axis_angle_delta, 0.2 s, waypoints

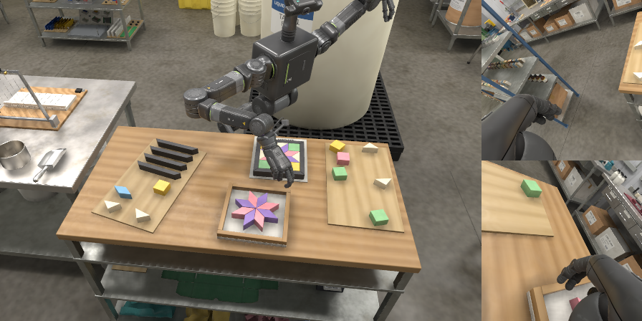R 450 -475 98, 0 -1 -100, 100 -8 1, 64, tips 15 8 124, 24 88 125, 6 86 125, -10 40 66, -21 39 59. L 265 289 452, 0 0 -100, -100 0 0, 96, tips 15 12 123, 21 -106 124, 4 -106 125, -13 -107 122, -28 -104 102. Base. Camera 1071 -1229 1100, -54 48 -69, 67 74 -1

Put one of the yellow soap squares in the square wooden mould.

right position: -0.2 10.8 -0.1; rotation: 0.10 0.21 -0.97 1.6; gripper: 6.1; thumb: 0.0 0.1 0.0; index: 0.0 -0.4 0.0; middle: 0.0 -0.2 0.0; ring: 0.0 0.0 0.0; little: 0.0 0.0 0.0
left position: 0.0 0.0 0.0
base: 0.0 0.0 0.1
